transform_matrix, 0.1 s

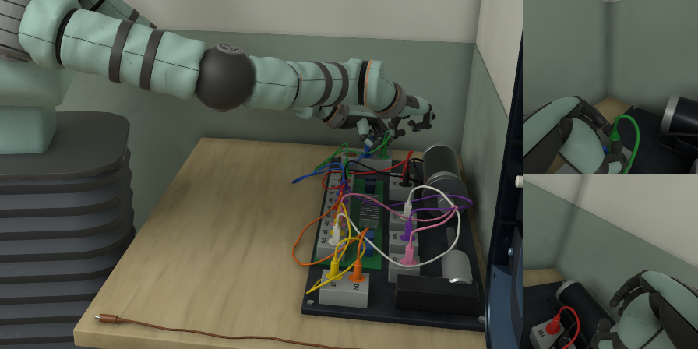R 694 -54 1003, 16 41 -90, 96 14 24, 11, tips 15 23 90, 14 56 91, 5 36 62. L 702 135 901, 52 -51 -68, -73 -68 -5, 3, tips 15 -27 91, 15 -47 93, 6 -38 53. Base. Camera 288 -1314 1484, 9 91 -40, 100 -10 1
right matrix: -0.227 0.960 0.163 0.694 0.902 0.144 0.408 -0.054 0.368 0.240 -0.898 1.003; gripper: 0.011; thumb: 0.015 0.023 0.090; index: 0.014 0.056 0.091; middle: 0.005 0.036 0.062
left matrix: 0.445 -0.729 0.520 0.702 -0.523 -0.683 -0.510 0.135 0.727 -0.045 -0.685 0.901; gripper: 0.003; thumb: 0.015 -0.027 0.091; index: 0.015 -0.047 0.093; middle: 0.006 -0.038 0.053
base: 0.000 0.000 0.000

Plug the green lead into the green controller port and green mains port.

right matrix: -0.227 0.960 0.163 0.695 0.902 0.144 0.408 -0.054 0.368 0.240 -0.898 1.002
left matrix: 0.444 -0.729 0.521 0.703 -0.523 -0.683 -0.510 0.135 0.727 -0.046 -0.685 0.899; gripper: 0.000; thumb: 0.018 -0.050 0.077; index: 0.020 -0.026 0.077
